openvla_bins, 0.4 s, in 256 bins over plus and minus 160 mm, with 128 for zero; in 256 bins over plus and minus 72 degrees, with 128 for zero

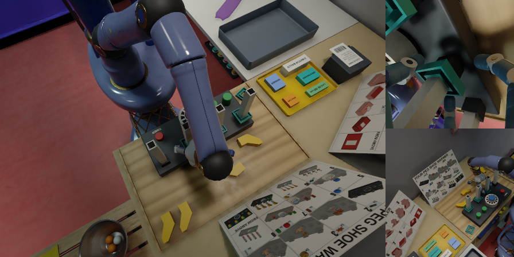R 2 67 663, -19 -4 98, -51 86 -7, 74, tips 0 -45 147, 38 22 147, -40 23 147. Base. Camera 726, -6 -40 -92

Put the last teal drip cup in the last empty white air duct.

135 129 99 127 128 123 133 128 128 128 128 128 128 129 128 127 128 128 128
